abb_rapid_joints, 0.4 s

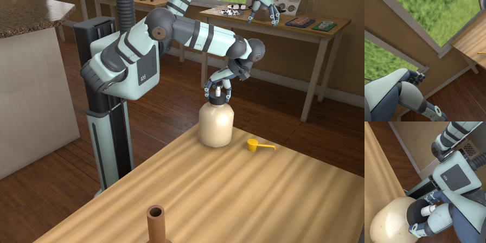R joints 133 -2 26 71 -21 -101 -135, 448 -61 175, -1 -1 -100, -100 -5 1, 52, tips 13 6 105, 20 71 105, 5 71 105, -8 34 54. L joints 164 30 45 85 68 -34 -41, 506 246 366, 0 0 -100, -100 0 0, 81, tips 13 10 103, 18 -89 104, 3 -89 105, -11 -90 102. Torso joints 680. Base. Camera 718 -918 641, -36 76 -54, 90 43 0
T_ROB_R: MoveAbsJ [133.3,-2.2,26.4,70.7,-20.6,-101.2,-135.3], vmax, fine, tool0;
T_ROB_R: g_MoveTo 52.5;
T_ROB_R: Set_thumb [13.2,6.4,104.8];
T_ROB_R: Set_index [20.1,71.4,105.4];
T_ROB_R: Set_middle [5.2,71.5,105.1];
T_ROB_R: Set_ring [-8.2,33.7,54.2];
T_ROB_L: MoveAbsJ [164.0,29.6,44.7,84.8,68.0,-33.6,-41.0], vmax, fine, tool0;
T_ROB_L: g_MoveTo 80.6;
T_ROB_L: Set_thumb [12.6,10.3,103.3];
T_ROB_L: Set_index [17.7,-89.0,104.3];
T_ROB_L: Set_middle [3.3,-89.5,105.3];
T_ROB_L: Set_ring [-10.6,-90.1,102.1];
Set_torso [679.9];
Set_base [0.0,0.0,0.0];

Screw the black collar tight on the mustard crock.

T_ROB_R: MoveAbsJ [136.2,15.6,35.8,85.7,-2.2,-76.4,-108.6], vmax, fine, tool0;
T_ROB_R: g_MoveTo 36.8;
T_ROB_R: Set_thumb [13.2,25.4,102.8];
T_ROB_R: Set_index [19.1,60.4,104.4];
T_ROB_R: Set_middle [5.2,60.4,103.2];
T_ROB_R: Set_ring [-8.2,33.7,50.8];
